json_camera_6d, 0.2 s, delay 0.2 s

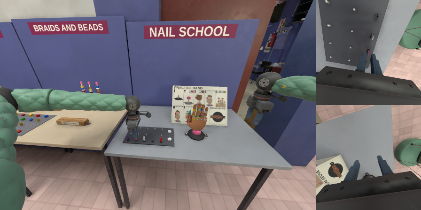R 514 78 617, 0 90 44, -11 44 -89, 53. L -135 181 688, 0 90 43, -9 43 -90, 14. Camera 521, 0 -90 -44
{"right": {"position": [0.514, 0.078, 0.617], "rotation": [0.994, 0.043, -0.097, -0.106, 0.437, -0.893], "gripper": 0.053}, "left": {"position": [-0.135, 0.181, 0.688], "rotation": [0.996, 0.037, -0.077, -0.086, 0.430, -0.899], "gripper": 0.014}}

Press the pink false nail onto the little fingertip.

{"right": {"position": [0.514, 0.078, 0.617], "rotation": [0.994, 0.043, -0.097, -0.106, 0.437, -0.893], "gripper": 0.053}, "left": {"position": [-0.135, 0.193, 0.694], "rotation": [0.996, 0.037, -0.077, -0.086, 0.431, -0.898], "gripper": 0.014}}
